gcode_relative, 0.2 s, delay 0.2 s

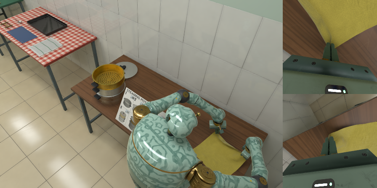R 588 -251 83, 16 -1 -99, -99 0 -16, 2. L 587 -1 84, 16 -12 -98, -67 72 -19, 2. Base. Camera -405 -419 1462, 41 56 -72, 80 -59 -1

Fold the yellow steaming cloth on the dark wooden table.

T1 G91 G1 X0.0 Y0.0 Z0.0 A0.0 B0.0 C0.0 S0.2
T2 G91 G1 X0.0 Y0.0 Z0.0 A-0.1 B-0.1 C0.0 S4.1
